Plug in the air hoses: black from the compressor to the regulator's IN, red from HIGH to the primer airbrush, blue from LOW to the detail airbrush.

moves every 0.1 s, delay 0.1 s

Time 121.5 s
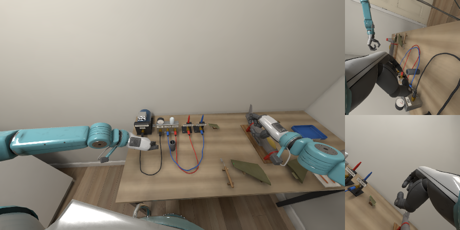C544 R589606336486579560482439577008t518531606i518563608m506544574e633564227 L473627324515584551402506520017t517475606i517430608m506457574e379564280 E512544

L500500500
hold
hold
hold
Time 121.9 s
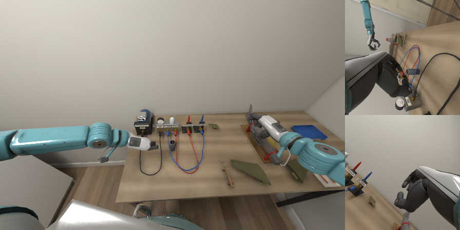C544 R589606336486579560482439577008t518531606i518563608m506544574e633564227 L472627324515585551402505520017t517475606i517430608m506457574e379564280 E512544

hold
hold
hold
hold
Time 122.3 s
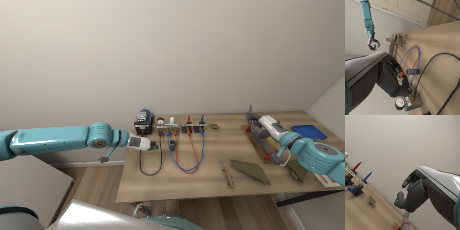C544 R589606336486579560482439577008t518531606i518563608m506544574e633564227 L472627324515585551402505520017t517475606i517430608m506457574e379564280 E512544

done
